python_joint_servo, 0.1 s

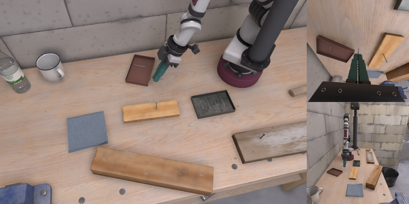R joints -48 24 142 10 -11 -1, 236 255 947, 29 29 -91, -71 71 0, 2. Camera -50 730 1629, 29 -46 -84, -84 -54 1
arm.servo_j([-0.838, 0.415, 2.473, 0.171, -0.194, -0.021])
arm.gripper.move(0.002)

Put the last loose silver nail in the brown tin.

arm.servo_j([-0.715, 0.474, 2.424, 0.193, -0.303, 0.004])
arm.gripper.move(0.000)
